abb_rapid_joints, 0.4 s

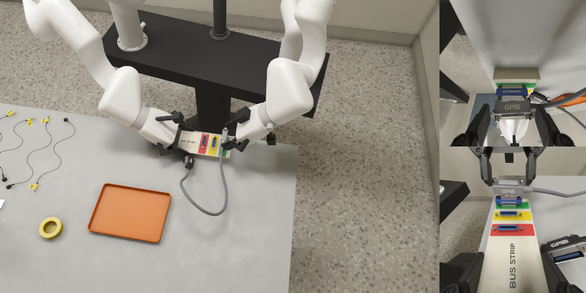R joints -19 51 59 114 31 21 -106, 497 91 26, -13 80 -59, 99 16 0, 79. L joints 66 -11 -67 143 47 44 63, 466 229 85, 13 -65 -75, 98 18 1, 67. Camera 1044 397 987, -50 -17 -85, -32 95 0
T_ROB_R: MoveAbsJ [-18.9,51.0,58.9,114.4,30.8,21.1,-105.6], vmax, fine, tool0;
T_ROB_R: g_MoveTo 79.4;
T_ROB_L: MoveAbsJ [66.0,-10.6,-67.4,143.3,47.4,44.0,62.6], vmax, fine, tool0;
T_ROB_L: g_MoveTo 67.4;

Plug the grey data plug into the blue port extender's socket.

T_ROB_R: MoveAbsJ [-19.4,50.7,59.1,114.7,30.9,21.2,-105.6], vmax, fine, tool0;
T_ROB_R: g_MoveTo 89.0;
T_ROB_L: MoveAbsJ [61.5,-14.5,-64.0,143.3,41.5,44.5,67.0], vmax, fine, tool0;
T_ROB_L: g_MoveTo 70.4;
